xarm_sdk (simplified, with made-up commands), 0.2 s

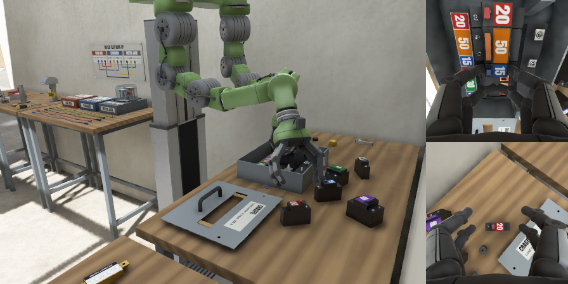R 608 -359 138, 39 -42 -82, -73 -68 0, 85, tips 19 -50 146, 18 51 146, -18 50 147, -18 -50 147. L 441 -57 82, 2 0 -100, 100 0 2, 34, tips 18 24 146, 18 -27 145, -18 -7 141, -18 7 141. Base. Camera 853 -1061 485, -56 76 -32, 81 58 -4
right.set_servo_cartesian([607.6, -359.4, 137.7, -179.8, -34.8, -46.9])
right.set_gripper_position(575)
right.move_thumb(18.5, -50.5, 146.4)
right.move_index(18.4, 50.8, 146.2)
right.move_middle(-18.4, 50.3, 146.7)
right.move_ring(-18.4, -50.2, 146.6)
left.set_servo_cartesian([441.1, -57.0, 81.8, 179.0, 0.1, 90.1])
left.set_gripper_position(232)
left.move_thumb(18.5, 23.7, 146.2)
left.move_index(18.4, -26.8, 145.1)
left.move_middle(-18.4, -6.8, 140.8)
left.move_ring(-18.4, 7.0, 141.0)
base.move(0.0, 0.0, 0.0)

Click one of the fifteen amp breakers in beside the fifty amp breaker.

right.set_servo_cartesian([609.8, -359.8, 136.7, -179.9, -34.8, -46.9])
right.set_gripper_position(579)
right.move_thumb(18.5, -50.8, 147.2)
right.move_index(18.4, 50.5, 147.0)
right.move_middle(-18.4, 50.6, 146.6)
right.move_ring(-18.4, -50.5, 146.6)
left.set_servo_cartesian([440.2, -56.1, 78.0, 179.5, 0.6, 90.1])
left.set_gripper_position(134)
left.move_thumb(18.5, 14.7, 144.2)
left.move_index(18.4, -11.8, 143.1)
left.move_middle(-18.4, -12.8, 143.8)
left.move_ring(-18.4, 13.0, 144.0)
